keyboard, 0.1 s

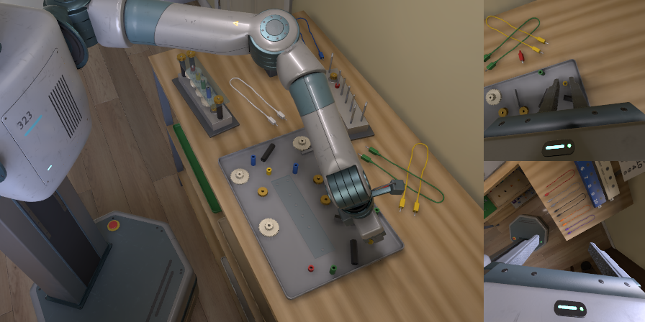R -312 562 38, 0 100 0, -26 0 -97, 128. L 294 947 491, 41 91 10, 24 0 -97, 26. Base. Camera 1789, -2 80 59, 100 2 0

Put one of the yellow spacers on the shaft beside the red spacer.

L> f7
